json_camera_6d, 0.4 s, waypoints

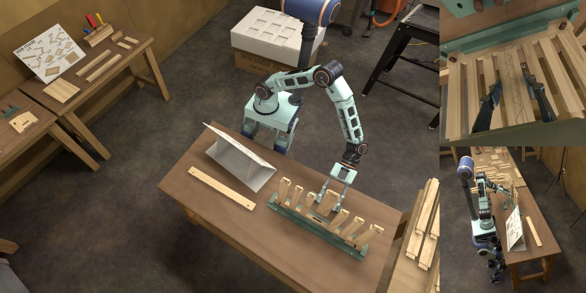R 495 256 1162, -40 91 16, 81 42 -40, 55. Base. Camera 1353, -11 -55 -83
{"arm": {"position": [0.495, 0.256, 1.162], "rotation": [0.430, 0.033, 0.902, 0.812, 0.423, -0.402], "gripper": 0.055}, "base": [0.000, 0.000, 0.000]}

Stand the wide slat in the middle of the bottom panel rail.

{"arm": {"position": [0.492, 0.259, 1.162], "rotation": [0.419, 0.033, 0.907, 0.818, 0.421, -0.393], "gripper": 0.045}, "base": [0.000, 0.000, 0.000]}
